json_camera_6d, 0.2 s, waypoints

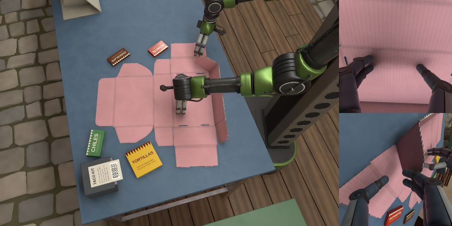R 135 -272 1291, -26 88 40, -25 34 -91, 29, tips 0 -23 146, 12 23 147, -12 23 146. L 46 -54 1228, -1 43 90, 0 -90 43, 93, tips 0 55 145, 12 -55 146, -12 -55 145. Base. Camera 1105, 0 -43 -90
{"right": {"position": [0.135, -0.272, 1.291], "rotation": [0.932, 0.338, -0.130, -0.251, 0.343, -0.905], "gripper": 0.029, "thumb": [0.000, -0.023, 0.146], "index": [0.012, 0.023, 0.147], "middle": [-0.012, 0.023, 0.146]}, "left": {"position": [0.046, -0.054, 1.228], "rotation": [-1.000, -0.006, -0.013, 0.000, -0.903, 0.429], "gripper": 0.093, "thumb": [0.000, 0.055, 0.145], "index": [0.012, -0.055, 0.146], "middle": [-0.012, -0.055, 0.145]}, "base": [0.000, 0.000, 0.000]}

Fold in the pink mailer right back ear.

{"right": {"position": [0.073, -0.280, 1.290], "rotation": [0.932, 0.347, -0.104, -0.252, 0.413, -0.875], "gripper": 0.029, "thumb": [0.000, -0.023, 0.146], "index": [0.012, 0.022, 0.147], "middle": [-0.012, 0.023, 0.146]}, "left": {"position": [0.052, -0.047, 1.240], "rotation": [-1.000, -0.002, 0.000, 0.002, -0.905, 0.425], "gripper": 0.088, "thumb": [0.000, 0.054, 0.145], "index": [0.012, -0.052, 0.147], "middle": [-0.012, -0.052, 0.147]}, "base": [0.000, 0.000, 0.000]}
